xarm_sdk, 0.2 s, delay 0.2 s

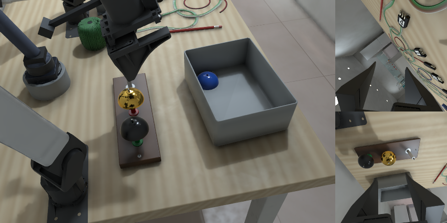R 203 -147 150, 26 3 -97, -7 100 1, 71. L 270 306 110, 94 -13 -32, -11 76 -64, 75. Camera 228 -590 498, 6 66 -75, 98 -17 -7
right.set_servo_cartesian([203.1, -147.3, 150.0, 179.4, 14.9, -176.0])
right.set_gripper_position(805)
left.set_servo_cartesian([269.8, 306.2, 110.4, -116.7, 44.5, -117.2])
left.set_gripper_position(850)

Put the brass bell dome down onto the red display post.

right.set_servo_cartesian([203.2, -147.9, 152.0, 179.3, 15.4, -176.0])
